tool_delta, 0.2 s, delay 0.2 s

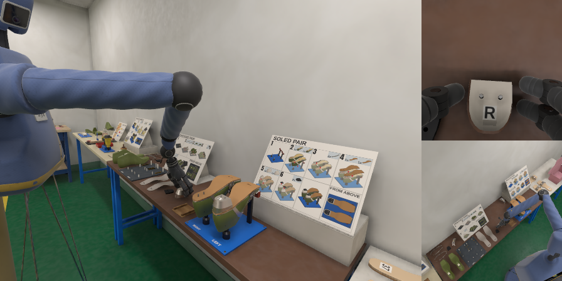R -141 509 1093, 28 93 23, 66 -1 -75, 63, tips 0 -44 170, 15 42 172, -15 42 172. Base. Camera 537, 1 19 98, 100 -3 0

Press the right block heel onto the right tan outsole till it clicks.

R500500505500500500497t500502497i500498497m500497496 B500500500
